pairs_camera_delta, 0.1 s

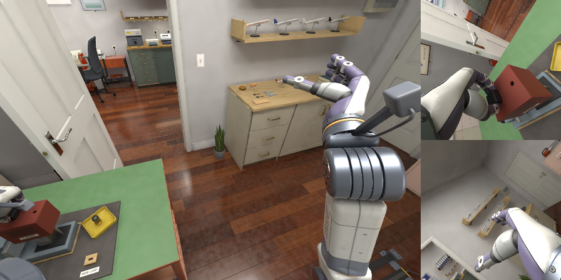R 210 -142 353, -42 -70 58, 90 -40 17, 96, tips 15 -12 123, 21 106 124, 4 106 125, -13 107 122, -28 104 102. L -634 233 548, -40 78 49, 27 60 -75, 27, tips 16 -25 124, 24 -67 125, 6 -67 125, -10 -43 56, -22 -42 51. Base. Camera 779, 0 -77 -63

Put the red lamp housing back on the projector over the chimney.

R: position x=+0 y=+0 z=+0 | L: position x=+1 y=+18 z=+15 grip=-15 thumb thumb_x=+3 thumb_y=-34 thumb_z=-13 index index_x=-2 index_y=+18 index_z=-6 middle middle_x=-1 middle_y=+17 middle_z=-7 ring ring_x=+0 ring_y=+0 ring_z=+0 little little_x=+0 little_y=+0 little_z=+0 | base forward=+0 left=+0 turn_left=+0.0
